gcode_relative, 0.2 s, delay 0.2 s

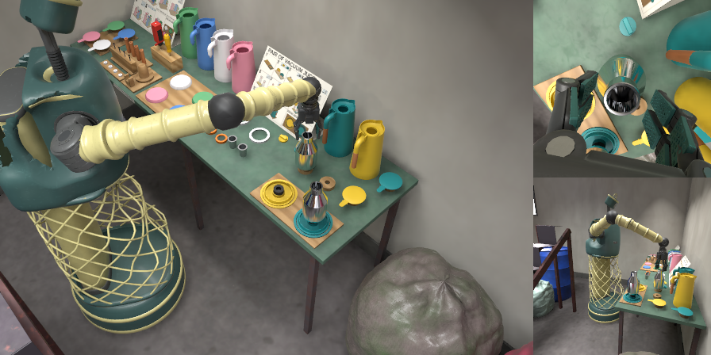R 906 -37 218, 1 0 -100, 99 -14 1, 72. Base. Camera 471 -1505 1665, 12 65 -75, 98 -19 -1

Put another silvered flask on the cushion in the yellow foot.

G91 G1 X-0.5 Y0.5 Z-1.6
